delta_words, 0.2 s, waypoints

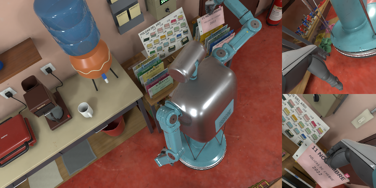R 290 1295 1337, 5 99 -10, -54 11 83, 0, tips 18 45 122, 22 60 126, 4 58 126. L -130 1921 454, -2 99 -14, -14 -14 -98, 96, tips 15 12 123, 21 -106 124, 4 -106 125. Base. Camera 2327, -15 87 48, 99 17 0

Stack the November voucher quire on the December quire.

R left 25 up 11 near 6 tipnear 8 tipright 6t501511495i499492498m499495498 L right 0t500500500 B500500500
